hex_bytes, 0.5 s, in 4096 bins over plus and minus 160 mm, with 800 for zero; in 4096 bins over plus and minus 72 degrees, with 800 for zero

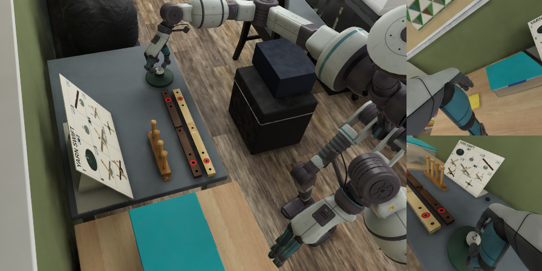R -112 1162 1276, 11 98 -14, -75 -1 -66, 18, tips 24 31 134, 26 83 136, 9 56 78. L 298 864 366, 0 100 0, 82 0 57, 119, tips 22 14 152, 30 -130 154, 6 -130 154. Base. Camera 1210, 6 78 62, 100 -8 0

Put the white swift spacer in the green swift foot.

7E77F988A800800800F9C800800800800800800800800800800800800800800800000800800800800800800800800800800800800
